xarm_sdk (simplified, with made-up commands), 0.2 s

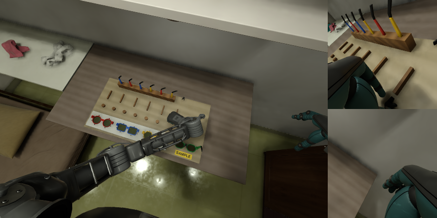R 449 -409 341, 0 0 -100, 100 0 0, 96, tips 15 -12 123, 21 106 124, 4 106 125, -13 107 122. L 449 20 36, 1 0 -100, -42 -91 0, 11, tips 15 -28 125, 15 -65 125, 6 -43 74, -10 -40 66. Base. Head 17 69. Camera 213 17 822, 35 11 -93, 30 -96 0
right.set_servo_cartesian([449.1, -409.3, 341.4, 180.0, 0.0, 90.0])
right.set_gripper_position(850)
right.move_thumb(15.0, -12.1, 123.1)
right.move_index(21.1, 105.7, 124.2)
right.move_middle(4.0, 106.3, 125.3)
right.move_ring(-12.5, 106.7, 121.6)
left.set_servo_cartesian([449.0, 20.4, 35.8, -179.8, -0.3, -24.5])
left.set_gripper_position(96)
left.move_thumb(14.7, -28.5, 124.6)
left.move_index(15.0, -65.2, 125.4)
left.move_middle(6.2, -43.4, 74.5)
left.move_ring(-9.9, -40.1, 65.9)
base.move(0.0, 0.0, 0.0)
head.move(17.2, 68.8)

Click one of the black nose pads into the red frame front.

right.set_servo_cartesian([449.0, -409.3, 341.2, 180.0, 0.0, 90.0])
right.move_thumb(14.9, -12.0, 123.1)
left.set_servo_cartesian([449.9, 20.7, 24.8, -179.9, -0.4, -24.5])
left.set_gripper_position(97)
left.move_thumb(14.5, -28.3, 124.6)
left.move_index(14.8, -64.8, 125.6)
left.move_middle(6.1, -43.3, 74.6)
left.move_ring(-10.0, -40.5, 65.7)
